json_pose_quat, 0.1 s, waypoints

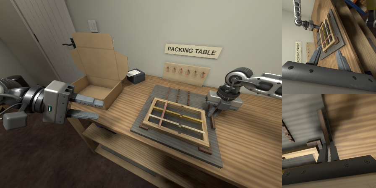R 351 -429 43, 0 0 -100, -60 -80 0, 9. L 354 76 188, 1 -87 -49, -4 49 -87, 45. Base. Camera 125 -18 412, 77 -17 -61, -21 -98 0
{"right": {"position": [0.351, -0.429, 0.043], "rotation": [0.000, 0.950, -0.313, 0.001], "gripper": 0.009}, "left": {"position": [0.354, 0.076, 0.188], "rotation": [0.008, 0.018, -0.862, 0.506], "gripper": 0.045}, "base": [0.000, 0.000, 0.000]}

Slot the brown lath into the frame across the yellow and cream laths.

{"right": {"position": [0.351, -0.429, 0.065], "rotation": [0.001, 0.950, -0.311, -0.002], "gripper": 0.000}, "left": {"rotation": [0.011, 0.023, -0.865, 0.502]}, "base": [0.000, 0.000, 0.001]}
